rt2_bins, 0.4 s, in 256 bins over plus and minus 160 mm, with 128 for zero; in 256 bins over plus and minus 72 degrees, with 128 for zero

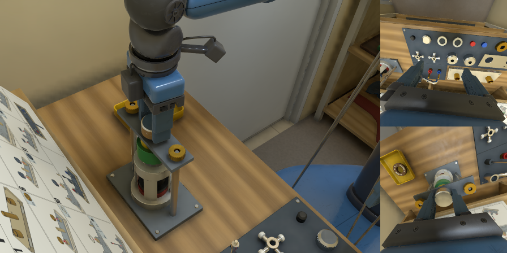R 685 -109 201, 0 0 -100, 8 100 0, 40. L 467 221 184, 28 0 -96, 0 100 0, 94. Base. Camera 916 297 703, -41 -54 -73, -84 54 6

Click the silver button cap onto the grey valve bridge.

0 129 128 117 128 128 128 176 128 128 128 128 128 128 0 128 128 128
